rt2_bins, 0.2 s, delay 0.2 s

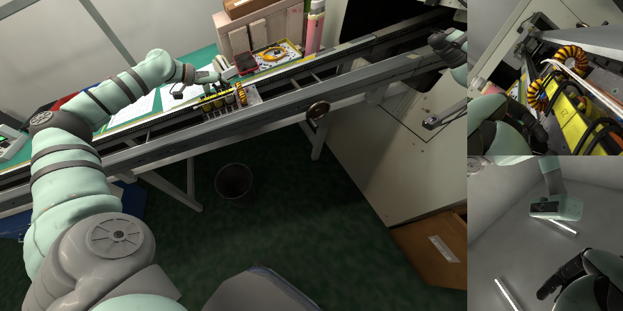R 606 -7 959, 11 88 47, -84 -17 52, 9, tips 13 24 104, 13 55 105, 6 36 62. L 628 442 788, 21 -10 -97, -71 67 -22, 4, tips 15 -26 90, 15 -52 92, 4 -33 54. Camera 290 55 1101, 35 50 -79, 55 -79 -27

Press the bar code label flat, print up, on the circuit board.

0 128 128 128 128 128 128 226 128 128 128 128 128 128 128 128 128 128 128 127 126 131 125 241 128 128 128 128 128 128 128 128 128
